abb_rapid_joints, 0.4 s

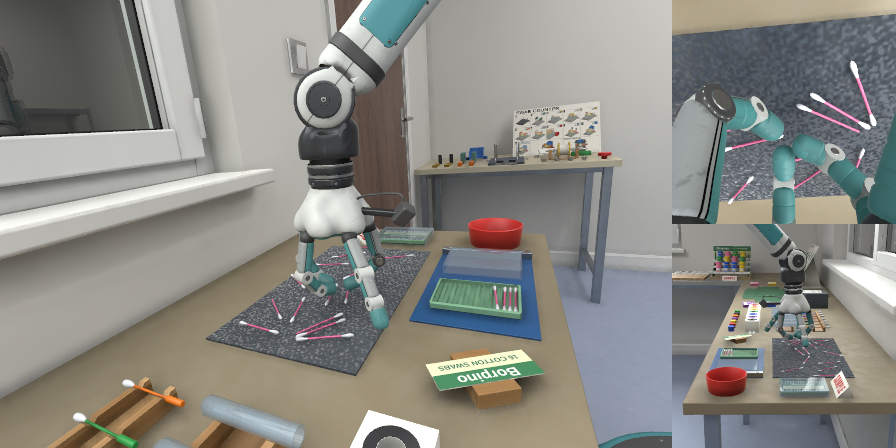R joints -32 43 91 -1 43 -7, 570 311 33, 4 1 -100, 77 64 4, 14, tips 0 -15 133, 113 -36 129, 9 12 133, -9 12 133, -113 -37 129. Torso joints 588. Base. Camera 300 669 246, 57 -78 -25, -82 -57 -11
MoveAbsJ [-31.8,43.3,91.4,-1.5,42.8,-6.6], vmax, fine, tool0;
g_MoveTo 13.6;
Set_thumb [0.0,-14.5,133.0];
Set_index [112.7,-36.3,128.9];
Set_middle [8.8,11.8,133.0];
Set_ring [-9.0,12.1,133.1];
Set_little [-112.6,-36.7,129.1];
Set_torso [588.3];
Set_base [0.0,0.0,0.0];

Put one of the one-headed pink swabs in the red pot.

MoveAbsJ [-31.2,57.8,66.0,-0.2,55.4,-20.2], vmax, fine, tool0;
g_MoveTo 13.4;
Set_thumb [0.0,-13.8,133.1];
Set_index [112.5,-36.4,129.1];
Set_middle [8.6,11.4,133.1];
Set_ring [-9.0,11.7,133.2];
Set_little [-112.1,-36.9,129.6];
Set_base [-0.1,0.0,0.0];
